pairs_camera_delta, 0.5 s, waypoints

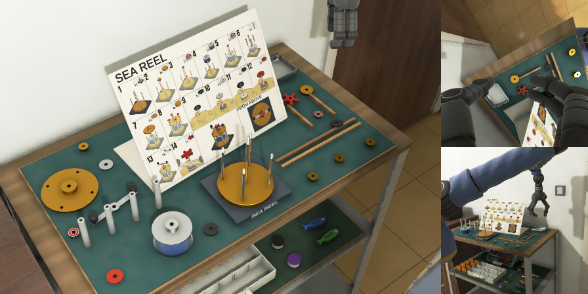R 298 -284 1460, 0 70 72, 6 72 -70, 66, tips 0 -52 177, 15 36 164, -15 36 164. Base. Camera 1039, 1 -69 -72

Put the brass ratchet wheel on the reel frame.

position x=-19 y=+22 z=+18 rotation rx=+0.5 ry=-21.9 rz=-22.1 grip=-27 thumb thumb_x=+0 thumb_y=+22 thumb_z=-11 index index_x=+0 index_y=-8 index_z=-6 middle middle_x=+0 middle_y=-8 middle_z=-6 | base forward=+0 left=+0 turn_left=+0.0
